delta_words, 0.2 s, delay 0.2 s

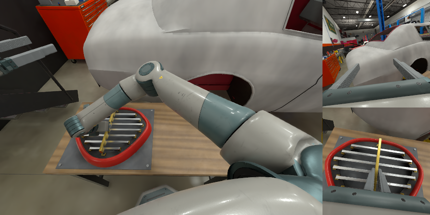R -316 628 368, 1 86 50, 100 0 -1, 12. L -428 187 435, 43 7 90, 90 1 -43, 128. Base. Camera 732, 0 77 63, 100 0 0

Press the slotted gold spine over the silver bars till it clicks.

R left 1 down 15 tipaway 0 close 12 L right 0 tipaway 0 B500500500
